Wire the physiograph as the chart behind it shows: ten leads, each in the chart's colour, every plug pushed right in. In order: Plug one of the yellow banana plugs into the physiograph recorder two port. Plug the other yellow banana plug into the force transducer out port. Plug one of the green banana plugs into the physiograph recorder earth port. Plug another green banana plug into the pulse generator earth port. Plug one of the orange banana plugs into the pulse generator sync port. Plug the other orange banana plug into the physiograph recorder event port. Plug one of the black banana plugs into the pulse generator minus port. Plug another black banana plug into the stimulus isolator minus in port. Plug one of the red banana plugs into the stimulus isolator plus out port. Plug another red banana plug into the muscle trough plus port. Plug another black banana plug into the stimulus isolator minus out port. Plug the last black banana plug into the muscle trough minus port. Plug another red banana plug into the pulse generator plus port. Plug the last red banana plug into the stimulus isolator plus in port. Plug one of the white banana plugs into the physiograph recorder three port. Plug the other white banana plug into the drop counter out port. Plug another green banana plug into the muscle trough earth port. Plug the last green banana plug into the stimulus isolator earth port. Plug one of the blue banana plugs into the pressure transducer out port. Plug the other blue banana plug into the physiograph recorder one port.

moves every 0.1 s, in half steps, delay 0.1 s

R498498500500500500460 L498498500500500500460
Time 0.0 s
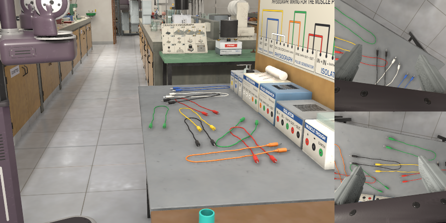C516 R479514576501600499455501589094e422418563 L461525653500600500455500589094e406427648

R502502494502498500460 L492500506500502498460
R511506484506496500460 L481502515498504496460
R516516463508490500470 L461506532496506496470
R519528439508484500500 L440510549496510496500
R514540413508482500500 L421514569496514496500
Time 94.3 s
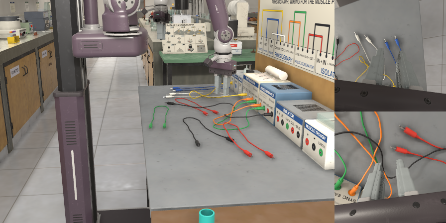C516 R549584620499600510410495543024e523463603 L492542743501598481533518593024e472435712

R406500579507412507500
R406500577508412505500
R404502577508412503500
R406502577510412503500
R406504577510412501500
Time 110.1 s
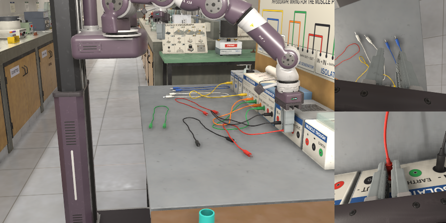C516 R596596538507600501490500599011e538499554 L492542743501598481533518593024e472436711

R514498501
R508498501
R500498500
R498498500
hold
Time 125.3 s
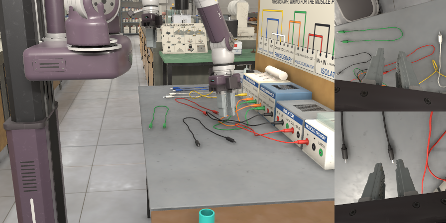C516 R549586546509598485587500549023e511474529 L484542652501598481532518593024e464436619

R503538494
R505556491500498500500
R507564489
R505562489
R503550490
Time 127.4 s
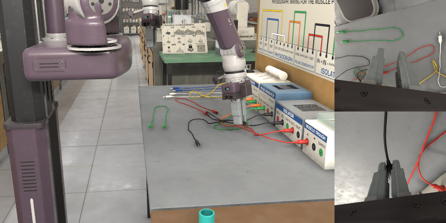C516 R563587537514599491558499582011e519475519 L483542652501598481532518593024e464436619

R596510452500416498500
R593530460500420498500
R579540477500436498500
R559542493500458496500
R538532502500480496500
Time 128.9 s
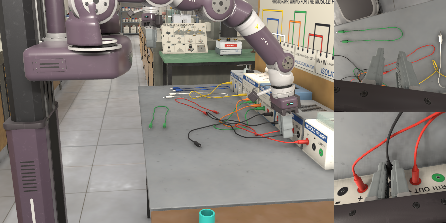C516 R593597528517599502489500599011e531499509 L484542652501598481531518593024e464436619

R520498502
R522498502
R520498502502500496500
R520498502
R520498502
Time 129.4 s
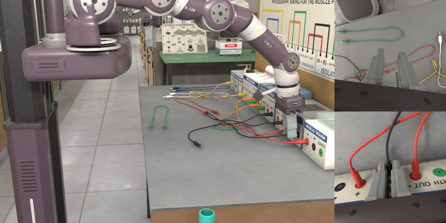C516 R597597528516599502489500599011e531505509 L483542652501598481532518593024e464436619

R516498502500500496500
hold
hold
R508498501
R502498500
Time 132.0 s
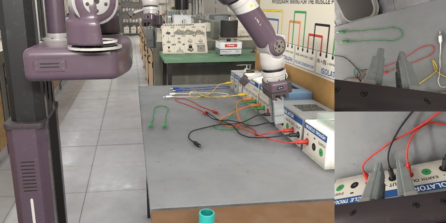C516 R579584529516599501500499600023e524475512 L483542652501598481531518593024e464436619

R373496504499572506500
R371500504499576506500
R373504504499576506500
R373506504499576506500
R381506505497576506500
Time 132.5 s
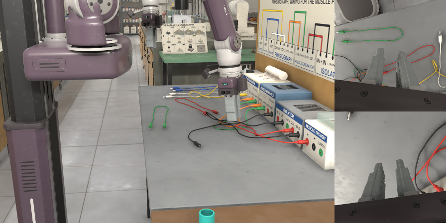C516 R542584532509599492566500575023e510465520 L484542652501598481531518593024e464436619

R391504504497574508500
R415504503500560504500
R444504500502540498500
R470502499504522496500
hold
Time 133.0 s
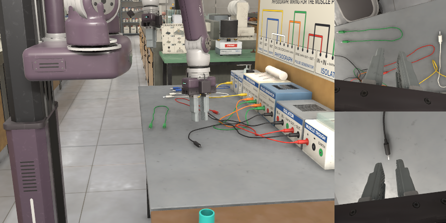C516 R524585533504599490592500539023e502463523 L483542652501598481531518593024e464436619

hold
hold
R500518500500498500500
R500538502
R498554502500498500500
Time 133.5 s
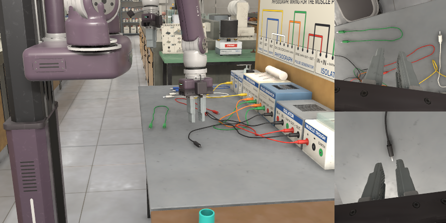C516 R524588533504599490593500538023e503467524 L483542652501598481531518593024e464436619

R498560502500498500500
R498558500
R498550500500498498500
R498532500
R498518498
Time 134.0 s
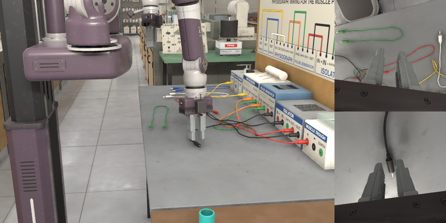C516 R523603534504599490592501539023e505480527 L484542652501598481531518593024e464436619

R500508498
hold
hold
hold
R498498500500500500477
hold
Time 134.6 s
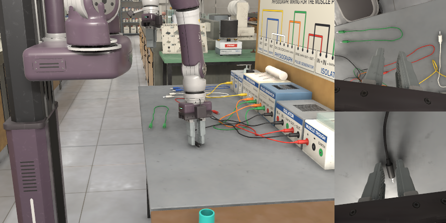C516 R524605534504599490592500539023e505481527 L484542652501598481531518593024e464436619

hold
hold
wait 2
R505488494498500504500
R511472491495498506500
R522446484495492508500
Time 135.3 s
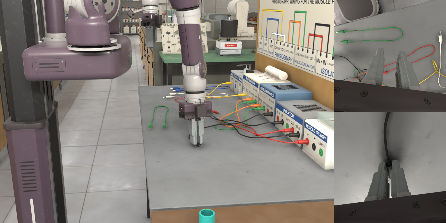C516 R524603533502599489592502539011e507479526 L483542652501598481531518593024e464436619

R531426473497482508500
R531416443499464510500
R524418412499448512500
R528432392501440510500
R537448385505440511500
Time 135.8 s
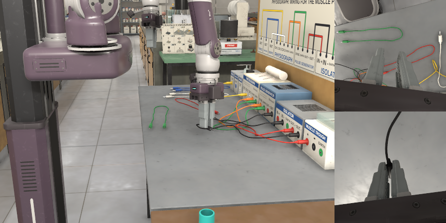C516 R532584519499599488575509565011e511461512 L484542652501598481532518593024e464436619

R545470382507440509500
R554484381509440505500
R556496377510438499500
R556504379511440495500
R551508387509440489500
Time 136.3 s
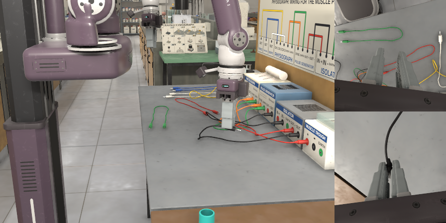C516 R544579489499600496529504595011e519457487 L484542652501598481531518593024e464436619

R546510398506442485500
R533508423502454484500
R522504450498470484500
R509502477497486490500
hold
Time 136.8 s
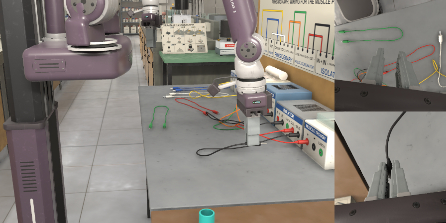C516 R553581469511599501490500600011e519460473 L484542651501598481531518593024e464436619

R500500498
hold
R498498498 B501501500
B506507500
B514517499
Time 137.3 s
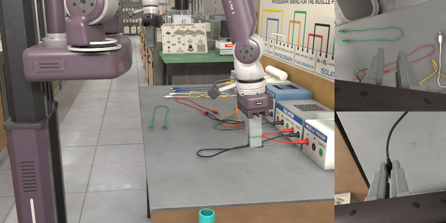C516 R554581469512599501490500599011e520460474 L484542652501598481532517593024e464436620

B523529498
B531539498
B536545498
B536545497
B532541497
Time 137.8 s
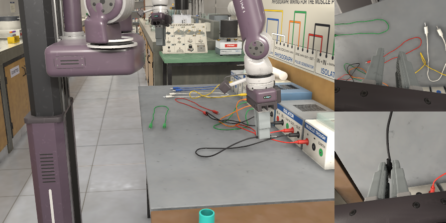C516 R566581488511599501491500600011e533460495 L497542672501598481532518593024e479436641

B526533498
B518522499
B508510500
hold
hold
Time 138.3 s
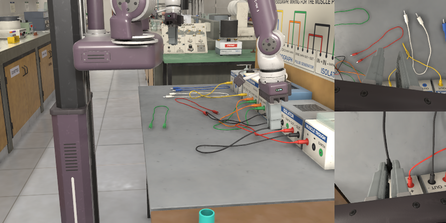C516 R574581501511599500491501600011e540460505 L507542685501598481533518593024e486435652

hold
R502500504500498500500
hold
hold
hold
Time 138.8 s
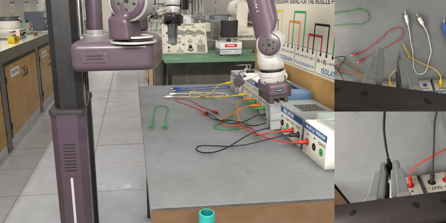C516 R574581500511599501490500600011e540460505 L506542684501598481533518593024e486436652

R496498496
hold
hold
R514510501500500502500
R532526501502500504500
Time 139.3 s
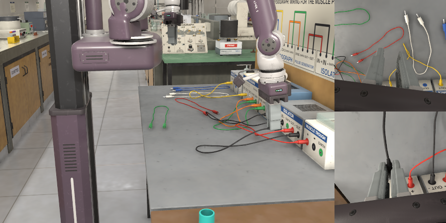C516 R574581500511599501490500600011e541461505 L506542684501598481533518593024e486436652

R558546502500498500500
R576560504501498494500
R564550504
R542532504
R518512502
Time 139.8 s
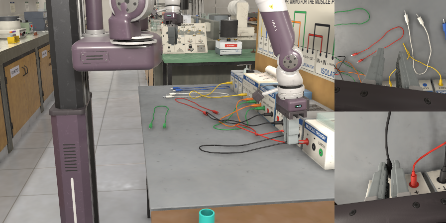C516 R590594501511599502489500599011e549477506 L506542684501598481533518593024e486436652

hold
R498498500
hold
hold
hold
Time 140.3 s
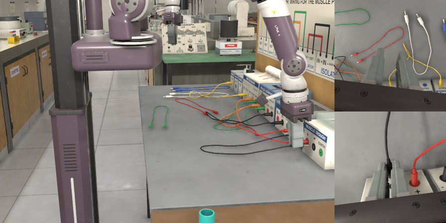C516 R591595501512599502489500599011e549478506 L506542684501598481533518593024e486436652

R508506501
R516510502
R516508500
R510502499
R508498501
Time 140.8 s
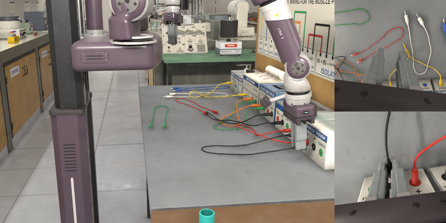C516 R594596502512599502489500599011e550481507 L506542684501598481533518593024e486436652

R508498501
R512498499
R518498500
R526498501
R532498501
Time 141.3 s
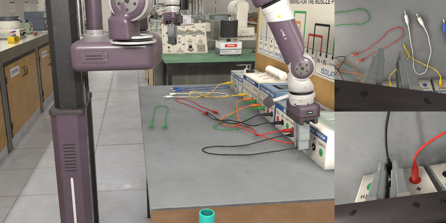C516 R596596502511599501489500599011e551483507 L506542684501598481533518593024e486436652

R524498502500500496500
R524498502
R526498503
R526498501
hold
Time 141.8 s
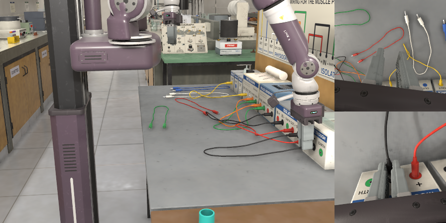C516 R598596502509600501490500599011e552484507 L505542684501598481533518593024e486436652

hold
R516498502
R502498500
R500498500
hold
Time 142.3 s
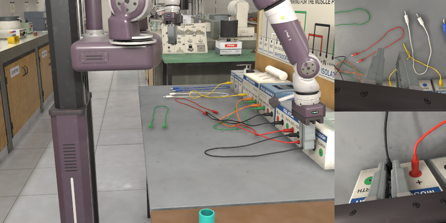C516 R599596502512599501490500599011e552483507 L506542684501598481533518593024e486436652

hold
hold
R500498500500500498513
hold
hold
hold
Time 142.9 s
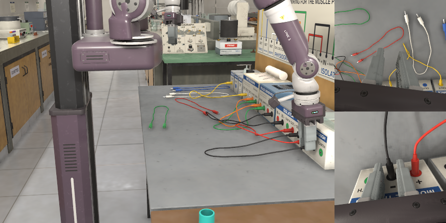C516 R599596502512599501490500599024e551483507 L506542684501598481533518593024e486436652

R496490500
R492476499
R485460513
R472446539
R458450574500504502500
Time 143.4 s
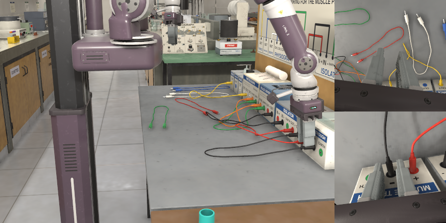C516 R596589506513599501490500599024e549475510 L506542684501598481533518593024e486436652

R451466606500510502500
R445482627500520502500
R445490631500534502500
R444496633500544502500
R444498633502546502500
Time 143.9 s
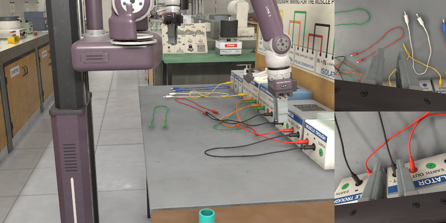C516 R585584534512599498509501600024e543466532 L506542684501598481533518593024e486436652

R444500635502546502500
R444500635502546502500
R443502633502546502500
R441502633502546500500
R443502631502546500500
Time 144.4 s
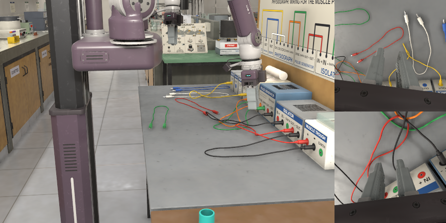C516 R571584570510599494549501587024e533468556 L506542684501598481533518593024e486436652

R443504631502546502500
R441504631502546502500
R441504633502546500500
R443504627502546500500
R446504621504546500500
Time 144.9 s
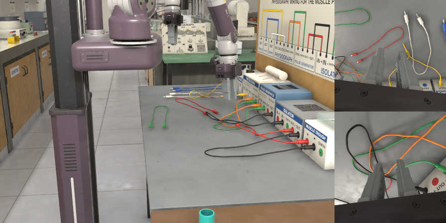C516 R557585605507599490580501559024e522479576 L506542684501598481533518593024e486436652

R456504596504538500500
R470502563502528500500
R482500534502516500500
R493500513502506500500
hold
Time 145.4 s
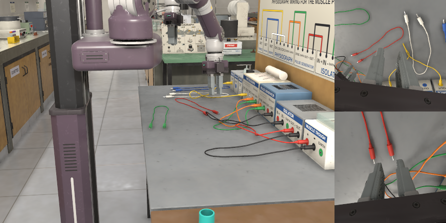C516 R549586624504599490593500537024e517487583 L506542684501598481533518593024e486436652

hold
hold
R498516498500496500500
R500536498500492500500
R500554498502492498500
